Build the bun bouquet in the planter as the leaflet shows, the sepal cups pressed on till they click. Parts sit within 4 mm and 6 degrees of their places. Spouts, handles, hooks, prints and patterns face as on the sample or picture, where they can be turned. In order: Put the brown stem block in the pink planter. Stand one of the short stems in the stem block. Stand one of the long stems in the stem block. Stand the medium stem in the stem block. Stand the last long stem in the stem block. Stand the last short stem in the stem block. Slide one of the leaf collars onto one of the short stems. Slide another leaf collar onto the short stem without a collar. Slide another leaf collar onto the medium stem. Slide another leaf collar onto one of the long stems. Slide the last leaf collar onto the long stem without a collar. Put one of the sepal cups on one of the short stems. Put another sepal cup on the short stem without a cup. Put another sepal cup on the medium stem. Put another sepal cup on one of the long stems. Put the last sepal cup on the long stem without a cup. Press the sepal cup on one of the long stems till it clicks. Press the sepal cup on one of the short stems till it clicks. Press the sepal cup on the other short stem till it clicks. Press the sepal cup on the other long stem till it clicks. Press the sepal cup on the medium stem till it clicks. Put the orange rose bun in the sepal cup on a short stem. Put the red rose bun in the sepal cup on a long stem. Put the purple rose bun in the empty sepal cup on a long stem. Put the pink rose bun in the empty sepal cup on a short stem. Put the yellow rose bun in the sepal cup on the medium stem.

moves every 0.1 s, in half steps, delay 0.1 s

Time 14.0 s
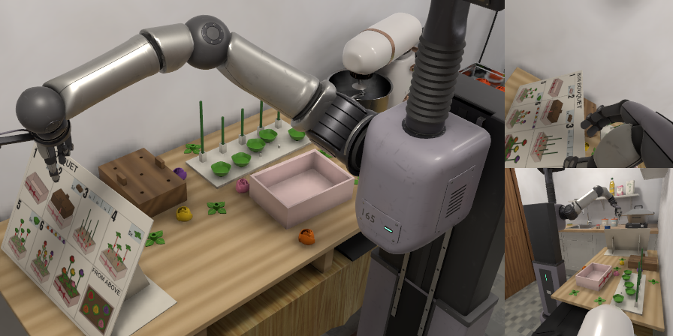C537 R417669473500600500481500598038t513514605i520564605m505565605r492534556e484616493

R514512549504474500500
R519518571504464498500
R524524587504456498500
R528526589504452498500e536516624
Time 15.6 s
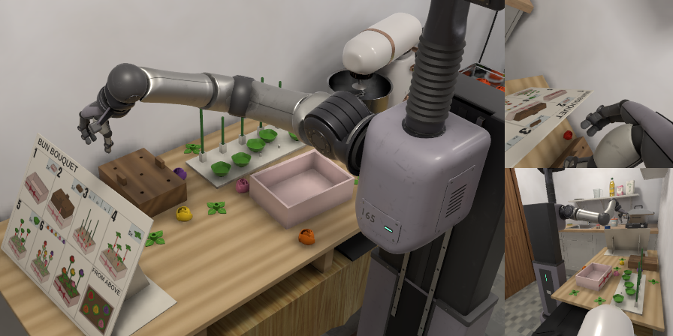C537 R428683515500600507417496555038t513514605i520564605m505565605r492534556e502673541

R529528605508450498500e594554538
R529528601508448498500
R527526599508448500500
R527528597508448500500
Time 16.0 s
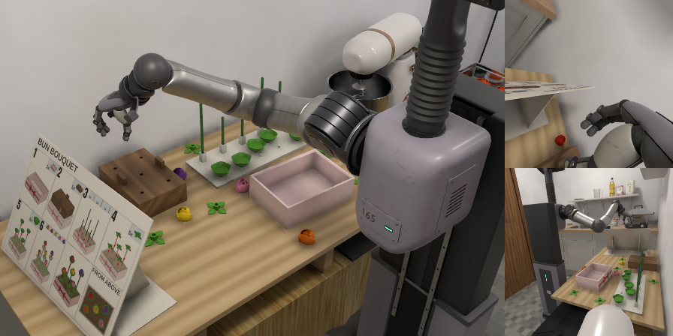C537 R432688531498599510405495530038t513514605i520564605m505565605r492534556e516682546

R527530597508450498500
R527530597508450498500
R525530597506448498500e546520504
R526530595506448498500e534514502
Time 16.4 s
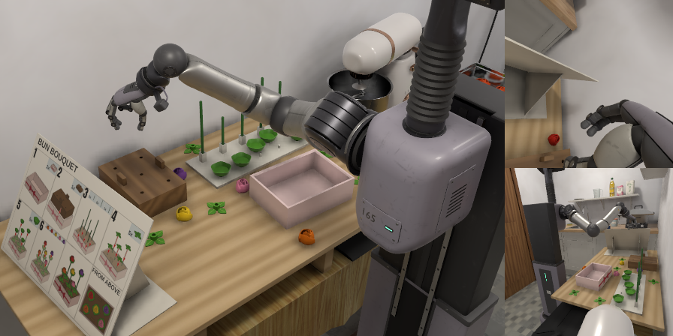C537 R436693547495599513400495502038t513514605i520564605m505565605r492534556e526686547

R526530595506448498500e524506503
R526528595508448498500e516498505
R526530595506448498500e506490506
R526528595506448498500e496482508
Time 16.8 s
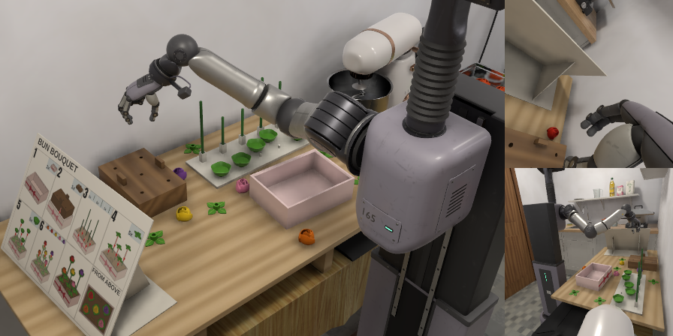C537 R440698563493599514404497474038t513514605i520564605m505565605r492534556e530687548

R526530595506448498500e486474509
R526530595508448498500e475466511
R526528593508448498500
R522524579506456500500
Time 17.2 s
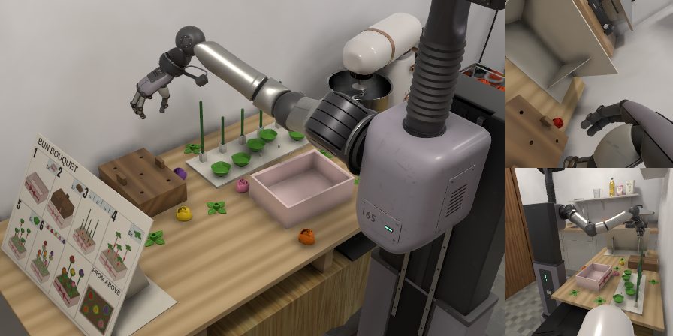C537 R444703579490598515415499448038t513514605i520564605m505565605r492534556e526682549

R517518561504466500500
R512510537504478500500
R507504518
hold
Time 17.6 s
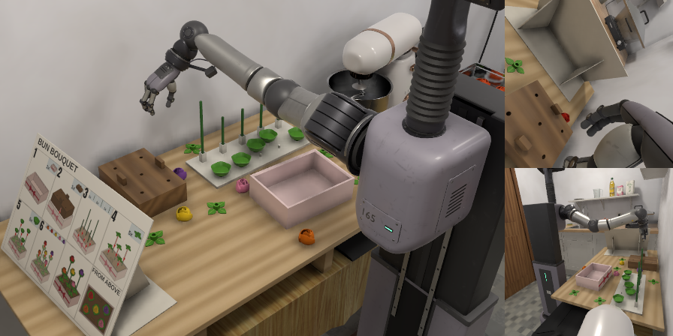C537 R446705587487598514424500435038t513514605i520564605m505565605r492534556e522676550

hold
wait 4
R500498494
hold
R500498494
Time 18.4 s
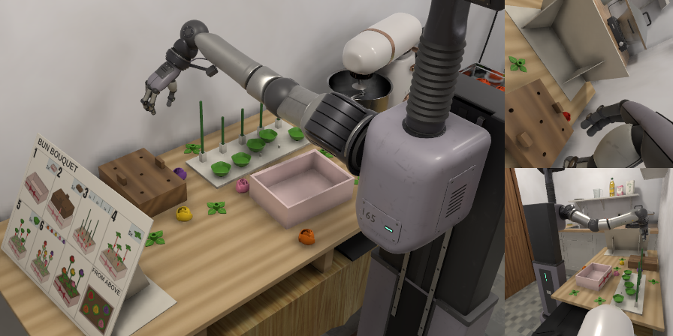C537 R446705587487598515424500435038t513514605i520564605m505565605r492534556e522676550

hold
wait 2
R500506496e494508498
R500520496e494522498
R500538496e496536498
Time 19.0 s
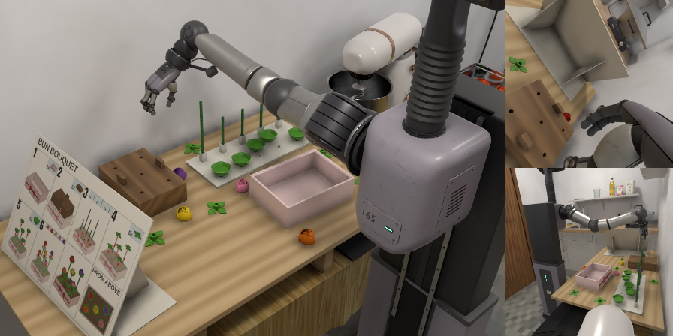C537 R446706587487598515424500435038t513514605i520564605m505565605r492534556e522677550

R500554498e498546500
R500560498e498552500
R502558498e498554500
R502552496e498552500
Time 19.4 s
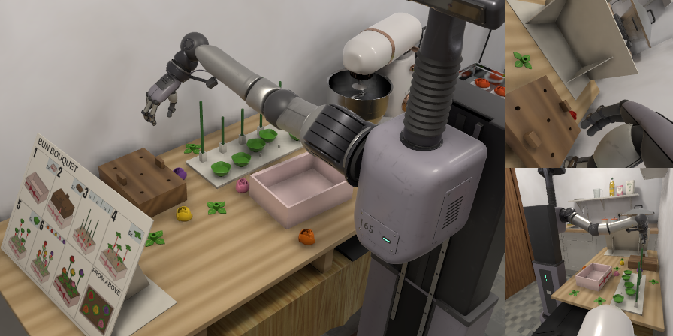C537 R446715587487598515424500435038t513514605i520564605m505565605r492534556e522685550

R502546496e498548500
R500544496e498544500
R500542498e496542502
R500546498e496544502
